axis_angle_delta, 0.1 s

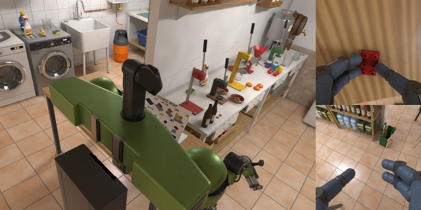R 576 -306 388, 40 -59 -70, -84 -54 -2, 43, tips 0 -30 145, 12 30 146, -12 30 146. L 616 205 24, 0 0 -100, 94 -34 0, 22, tips 0 20 145, 12 -19 147, -12 -19 147. Base. Camera -315 -373 1259, 63 52 -58, 70 -71 12

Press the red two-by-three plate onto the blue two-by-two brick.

right position: 0.0 0.0 0.0; gripper: 4.3; thumb: 0.0 0.0 0.0; index: 0.0 0.0 0.0; middle: 0.0 0.0 0.0
left position: 0.1 -0.1 -0.1; rotation: 0.15 -0.22 -0.97 2.2; gripper: 1.2; thumb: 0.0 -0.4 0.0; index: 0.0 0.5 0.0; middle: 0.0 0.6 0.0
base: 0.0 0.0 0.0
